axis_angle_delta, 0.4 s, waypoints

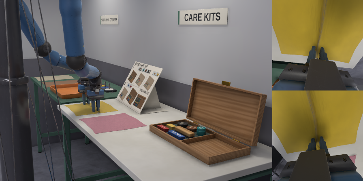R 403 -81 13, 1 1 -100, 84 -54 0, 17. L 511 89 13, 0 0 -100, -84 54 0, 17. Base. Camera -1067 -1305 525, 83 53 -20, 54 -84 0

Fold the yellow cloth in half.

right position: 0.0 0.0 -0.2; rotation: 0.82 -0.46 0.35 0.1; gripper: 0.9
left position: 0.0 0.0 -0.3; rotation: 0.19 0.98 -0.03 0.4; gripper: 0.8
base: 0.0 0.0 0.0
